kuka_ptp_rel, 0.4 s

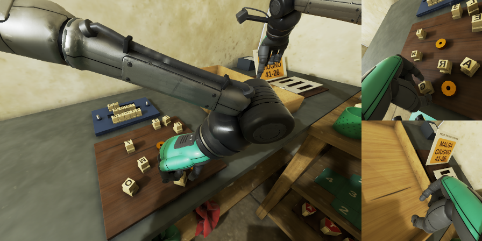R joints 135 21 -110 41 87 -73 43, 792 -257 162, -1 -2 -100, 92 -40 0, 20, tips 16 22 124, 15 71 126, 7 43 74, -10 41 66, -22 39 60. L joints 147 7 -111 105 110 -103 162, 450 17 41, -1 0 -100, -26 -97 0, 19, tips 15 -23 124, 15 -71 125, 6 -44 74, -10 -40 66, -21 -39 60. Torso joints 78. Base. Head 3 14. Camera 262 5 327, 81 5 -59, 5 -100 -2

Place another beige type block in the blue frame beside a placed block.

R: GRIP(20.5)
L: GRIP(8.1)
L: SET_thumb({thumb_x 0.1, thumb_y -2.8, thumb_z 0.0})
L: SET_index({index_x 0.1, index_y 2.9, index_z 0.1})
